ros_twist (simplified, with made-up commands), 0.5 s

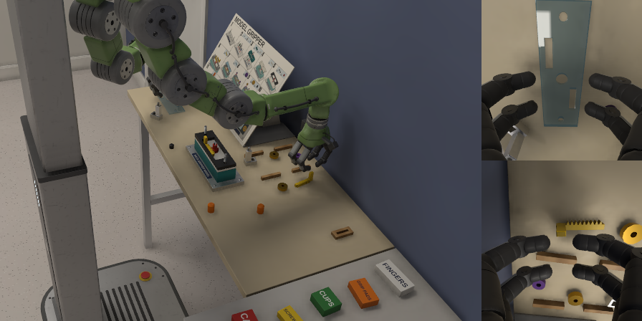R 579 -138 46, 0 0 -100, -98 -18 0, 22, tips 18 -19 131, 18 19 131, -18 19 131, -18 -19 131. L 333 409 34, 0 0 -100, 100 0 0, 55, tips 18 35 135, 18 -35 136, -18 -35 135, -18 35 135. Base. Camera -235 -1213 1050, 38 70 -60, 90 -42 8

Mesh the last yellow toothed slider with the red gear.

right_twist: {linear: {x: -0.001, y: 0.000, z: -0.050}, angular: {x: 0.00, y: -0.01, z: 0.00}}
right_gripper: {position: 0.022}
right_thumb: {thumb_x: 0.000, thumb_y: 0.000, thumb_z: 0.000}
right_index: {index_x: 0.000, index_y: 0.000, index_z: 0.000}
right_middle: {middle_x: 0.000, middle_y: 0.000, middle_z: 0.000}
right_ring: {ring_x: 0.000, ring_y: 0.000, ring_z: 0.000}
left_twist: {linear: {x: -0.001, y: 0.000, z: -0.056}, angular: {x: 0.00, y: 0.00, z: 0.00}}
left_gripper: {position: 0.055}
left_thumb: {thumb_x: 0.000, thumb_y: 0.000, thumb_z: 0.000}
left_index: {index_x: 0.000, index_y: 0.000, index_z: 0.000}
left_middle: {middle_x: 0.000, middle_y: 0.000, middle_z: 0.000}
left_ring: {ring_x: 0.000, ring_y: 0.000, ring_z: 0.000}
cmd_vel: {linear: {x: 0.000, y: 0.000}, angular: {z: 0.000}}
